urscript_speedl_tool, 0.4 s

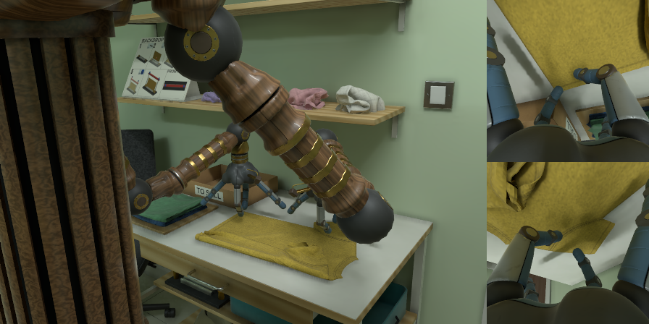R 258 563 1211, 14 98 15, 57 -20 80, 38, tips 0 -28 178, 146 0 157, 0 29 178, -144 0 159. L -25 575 1391, 1 100 5, -22 5 -97, 38, tips 0 29 179, 146 0 157, 0 -29 179, -146 0 158. Base. Camera 617, -1 28 96, 100 4 0

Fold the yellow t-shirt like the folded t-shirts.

speedl(in_tool([0.003, 0.033, 0.018, 0.03, -0.02, 0.12]), a=5) # right
rq_move(206) # right
set_thumb([0.000, 0.000, 0.000]) # right
set_index([0.000, 0.000, 0.000]) # right
set_middle([0.000, 0.000, 0.000]) # right
set_ring([0.000, 0.000, 0.000]) # right
speedl(in_tool([0.002, -0.006, 0.003, -0.02, 0.00, 0.00]), a=5) # left
rq_move(206) # left
set_thumb([0.000, 0.000, 0.000]) # left
set_index([0.000, 0.000, 0.000]) # left
set_middle([0.000, 0.000, 0.000]) # left
set_ring([0.000, 0.000, 0.000]) # left
set_base([0.000, 0.000, 0.000])
